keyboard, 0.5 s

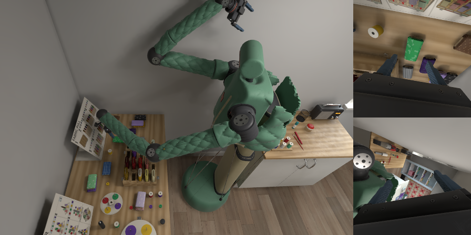R 461 497 1210, 84 52 17, 34 -74 58, 110. L -352 1351 960, 27 96 -1, 0 1 100, 76. Base. Camera 1462, 8 76 65, 99 -10 0

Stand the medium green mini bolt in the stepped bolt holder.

R> d1 w1 L> a4 f34 w4 l5
